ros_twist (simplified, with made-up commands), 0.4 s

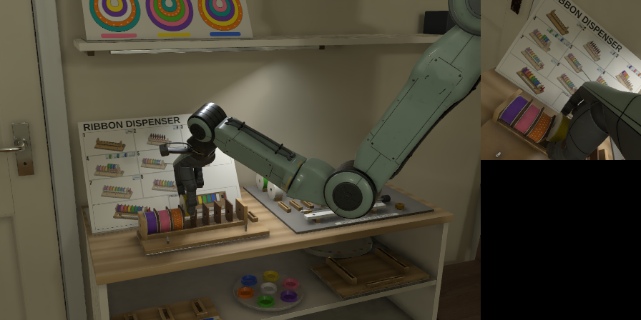R 676 207 85, 0 1 -100, 95 -32 0, 34, tips 19 20 148, 19 91 150, 8 55 76, -13 52 68. Base. Camera -320 851 542, 74 -61 -28, -64 -77 0

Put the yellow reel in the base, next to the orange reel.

twist: {linear: {x: 0.000, y: 0.001, z: -0.077}, angular: {x: -0.01, y: 0.00, z: 0.00}}
gripper: {position: 0.019}
thumb: {thumb_x: -0.004, thumb_y: -0.018, thumb_z: 0.003}
index: {index_x: -0.004, index_y: 0.016, index_z: 0.003}
middle: {middle_x: 0.000, middle_y: 0.000, middle_z: 0.000}
ring: {ring_x: 0.000, ring_y: 0.000, ring_z: 0.000}
cmd_vel: {linear: {x: 0.000, y: 0.000}, angular: {z: 0.000}}
